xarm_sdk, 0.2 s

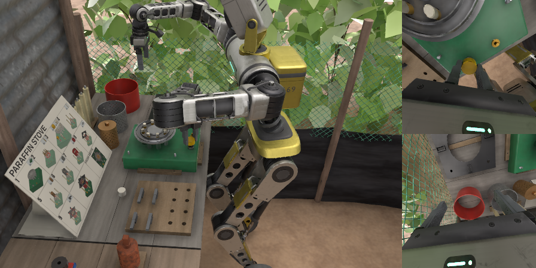R 423 -363 236, 0 0 -100, 19 98 0, 110. L 261 20 86, 1 0 -100, -87 -50 0, 32. Base. Camera 363 1114 947, -10 -79 -60, -99 13 0
right.set_servo_cartesian([423.3, -363.2, 236.0, 179.8, 0.0, 169.1])
right.set_gripper_position(850)
left.set_servo_cartesian([261.3, 19.8, 86.3, -179.7, -0.1, -60.3])
left.set_gripper_position(251)
base.move(0.0, 0.0, 0.0)

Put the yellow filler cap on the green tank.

left.set_servo_cartesian([260.9, 20.7, 73.3, -179.7, -0.1, -60.3])
left.set_gripper_position(203)
